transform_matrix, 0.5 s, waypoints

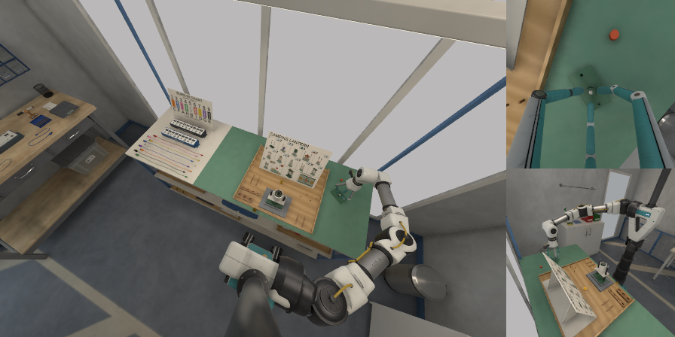R 647 -357 43, 0 0 -100, -9 -100 0, 31, tips 0 -22 199, 19 11 199, -19 11 199. Base. Camera 37 17 1138, 43 20 -88, 42 -91 -1
matrix: 0.996 -0.089 -0.003 0.647 -0.089 -0.996 0.002 -0.357 -0.004 -0.001 -1.000 0.043; gripper: 0.031; thumb: 0.000 -0.022 0.199; index: 0.019 0.011 0.199; middle: -0.019 0.011 0.199
base: 0.000 0.000 0.000

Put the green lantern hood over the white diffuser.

matrix: 0.996 -0.090 -0.003 0.647 -0.090 -0.996 -0.001 -0.358 -0.003 0.001 -1.000 0.015
